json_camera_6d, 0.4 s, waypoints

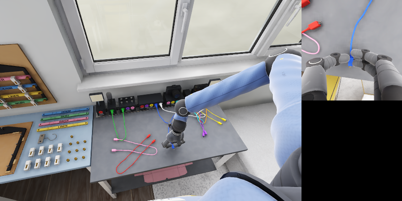R 145 299 986, -3 66 75, 94 -23 24, 3, tips 0 -17 159, 15 6 160, -15 12 160. Base. Head -16 49. Camera 961, 3 -66 -75
{"arm": {"position": [0.145, 0.299, 0.986], "rotation": [-0.330, -0.713, 0.619, 0.944, -0.227, 0.241], "gripper": 0.003, "thumb": [0.000, -0.017, 0.159], "index": [0.015, 0.006, 0.160], "middle": [-0.015, 0.012, 0.160]}, "base": [0.000, 0.000, 0.000], "head": [-0.284, 0.851]}

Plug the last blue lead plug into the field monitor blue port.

{"arm": {"position": [0.158, 0.240, 0.935], "rotation": [0.122, -0.749, 0.652, 0.990, 0.137, -0.028], "gripper": 0.000, "thumb": [0.000, 0.002, 0.146], "index": [0.015, -0.008, 0.151], "middle": [-0.015, -0.005, 0.151]}, "base": [0.000, 0.000, 0.000], "head": [-0.284, 0.851]}
